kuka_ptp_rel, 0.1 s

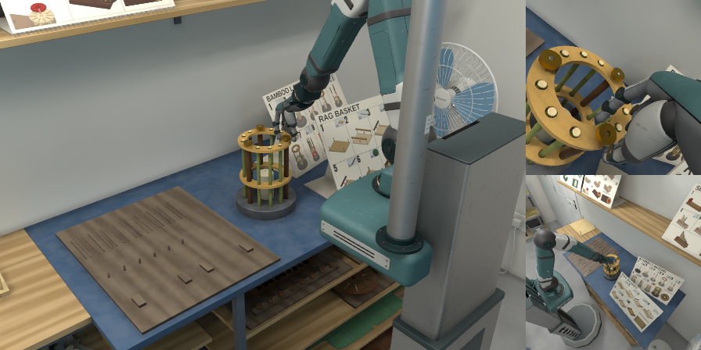R joints 11 15 131 -3 0, 522 -70 1098, 0 0 -100, 98 -19 0, 9, tips 1 30 125, 31 64 126, 7 45 69. Torso joints 778. Base. Camera -541 906 1764, 67 -56 -48, -65 -76 -2

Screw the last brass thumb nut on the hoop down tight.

GRIP(0.0)
SET_thumb({thumb_x 3.8, thumb_y 4.4, thumb_z 0.0})
SET_index({index_x -2.8, index_y -4.5, index_z -1.1})
